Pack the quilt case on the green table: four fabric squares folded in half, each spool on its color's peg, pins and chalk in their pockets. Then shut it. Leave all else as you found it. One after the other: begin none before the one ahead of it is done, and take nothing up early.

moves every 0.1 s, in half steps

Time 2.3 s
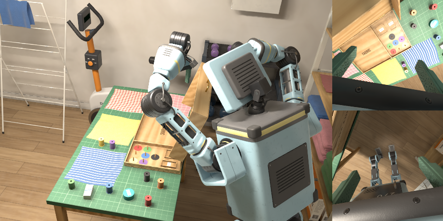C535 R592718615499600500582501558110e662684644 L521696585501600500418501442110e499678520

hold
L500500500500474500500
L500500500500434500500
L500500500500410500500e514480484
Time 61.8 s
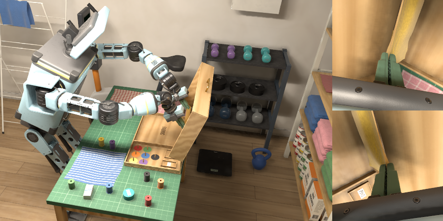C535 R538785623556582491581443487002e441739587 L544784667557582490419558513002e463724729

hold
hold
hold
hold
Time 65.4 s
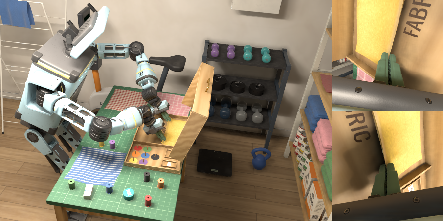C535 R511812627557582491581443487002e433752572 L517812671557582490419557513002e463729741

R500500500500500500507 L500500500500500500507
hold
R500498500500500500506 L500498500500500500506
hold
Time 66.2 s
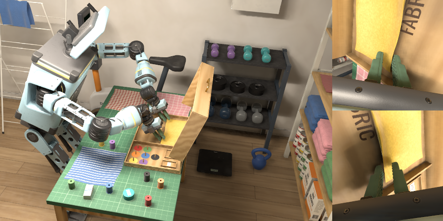C535 R508811627557582491581443487018e432752571 L514810672557582490419557513018e463728742

R469488504501500502506 L469488504500500500506
R463470507502500508500 L465472506501500506500
R459452507502500513506e500466487 L459454507502500513506
R457444508503500514500 L455444508503500516500
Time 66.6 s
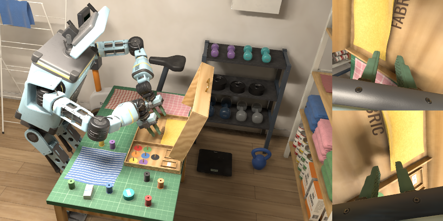C535 R499803629551585492584448486030e431748567 L506803673552585491416552514030e462723746

R453444509502500517506 L455444508504500518505
R453444514502500523500 L453444514504500522500e489456519
R452440519505500529505 L452440519504500527506e486456527
R451440524506500530500 L450442525504500531500e486462527
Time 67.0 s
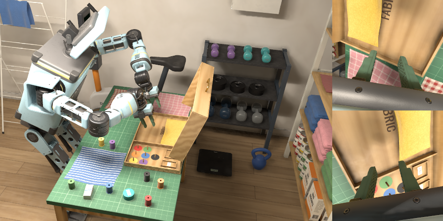C535 R489790632535594495592465485041e432741567 L495790677536593494408536515041e459713751

R450440525504500531505e506484508 L449442523504500531505e485466525
R451438524504500531500e512468516 L451438522506500530500
R453444523503500530500e512462516 L452444521505500529500
R473464513502500517500 L471466514502500519500
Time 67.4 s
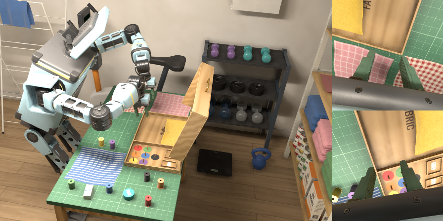C535 R479777637515599498598485484046e435734570 L485777682516599497403516516046e456707756

R491488504 L491488504
hold
hold
hold
hold
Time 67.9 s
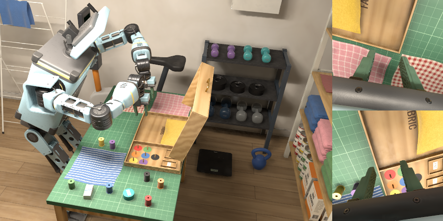C535 R478777637514599498598486484046e435734570 L484777682514599497402514516046e456706756

B500502502
B501506506
B503513512
B504521519
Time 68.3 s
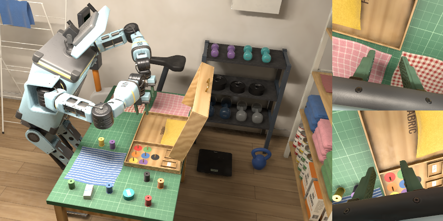C535 R479777641514599498598486486046e438734574 L485777686514599498402514514046e456706761

B505527524
L501500506 B506530528
B506532530
B506533531
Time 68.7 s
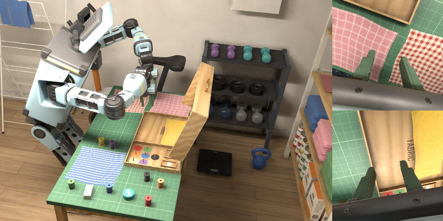C535 R486777665514599499599486494046e450734594 L488777710514599499401514506046e452706781

B505532530
B505530528
B505526524
B504521519
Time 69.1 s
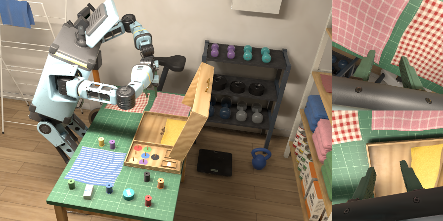C535 R490777687514599500599486502046e460734615 L488777732514599500401514498046e447706802

B503515514
B502508508
hold
hold
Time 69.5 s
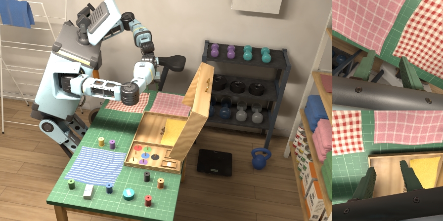C535 R491777697514599500599486505046e463734622 L488777742514599500401514495046e444706809

hold
hold
hold
hold
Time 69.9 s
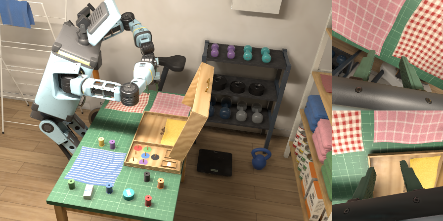C535 R491777696514599501599486505046e463734622 L488777741514599500401514495046e445706808

R500500500
hold
hold
R463512511500506504500 L471512510500506504500
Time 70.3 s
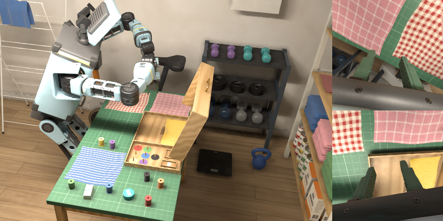C535 R491777697514599500599486504046e463734622 L488777742514599500401514496046e445706808

R427524520500512509500 L444526518502512508500
R414528524500514509500 L434530523500514509500
R414528524500514509500 L433530522500514509500
R414530524501514511500 L433530522501514511500
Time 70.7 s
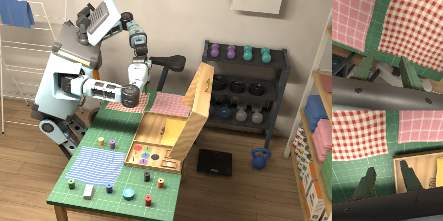C535 R472784702507600500600493494046e464738625 L473784747507600500400507506046e441709816

R417530522501514511500e502520519 L435530523501514511500e483508528
R416528523501514511500e502518523 L435528523501514511500
R417530522500512509500 L437532522502512508500
R435550518501508506500 L450552516501508506500
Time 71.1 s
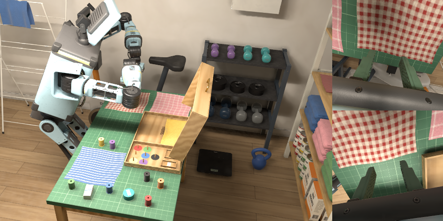C535 R454791707501600500599499484046e464743630 L459791751501600500401501516046e437712822

R455570513 L463570511
R462578509 L469578509
R466572508 L473574509501500502500e507538501
R478544506 L483546506e505520497
